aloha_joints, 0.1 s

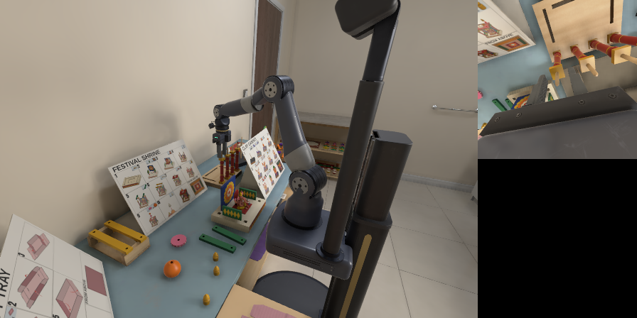R joints 19 33 75 0 71 -17, 521 -156 197, 1 0 -100, -4 -100 0, 42. Torso joints 477. Base. Camera -4 801 632, 37 -84 -39, -91 -42 3
[0.330, 0.576, 1.310, 0.005, 1.246, -0.293, 0.38, 0.477, 0.000, 0.000, 0.000]

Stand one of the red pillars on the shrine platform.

[0.330, 0.581, 1.318, 0.005, 1.233, -0.293, 0.38, 0.477, 0.000, 0.000, 0.000]
